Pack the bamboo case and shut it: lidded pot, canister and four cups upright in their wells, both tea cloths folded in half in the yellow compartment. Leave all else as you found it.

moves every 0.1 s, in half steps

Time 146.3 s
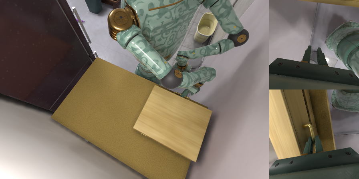C568 R573705319458584467540550577010e536625314 L587720365526595486416530546020e636635380

R500510502
R500510502
R500510502
R500506502
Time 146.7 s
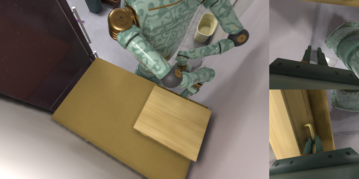C568 R573707319457584467540550577010e537626316 L587720365526595486416530546020e636635380

hold
hold
R498498502500500500500
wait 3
R498498502500500500512
hold
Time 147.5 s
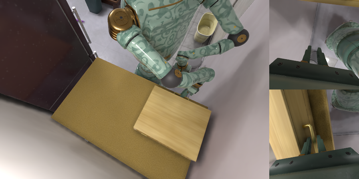C568 R573707319457584467539550577022e537626316 L586720365526595486416530546020e636635380

R500498500
hold
R504496501498502498500
R509482506
